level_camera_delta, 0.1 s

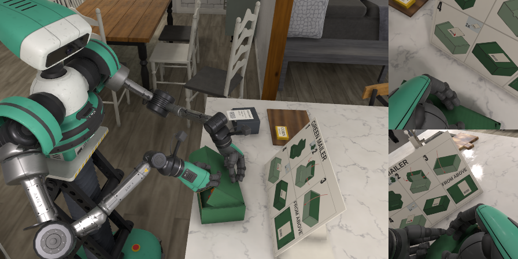R 58 771 760, 48 54 69, 70 23 -67, 24, tips 15 27 125, 23 66 126, 6 67 126, -10 40 66, -22 39 60. L 146 844 796, 3 78 -62, -57 -50 -65, 25, tips 15 -27 124, 23 -66 125, 7 -68 126, -10 -40 66, -21 -39 60. Base. Camera 961, 0 62 79, 100 0 0

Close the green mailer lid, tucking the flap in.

R502501500500500500501t500499500i500500500m500500500r500500500l500500500 L498508500500500502506t500500500m498489503r500500500l500500501 B500500500
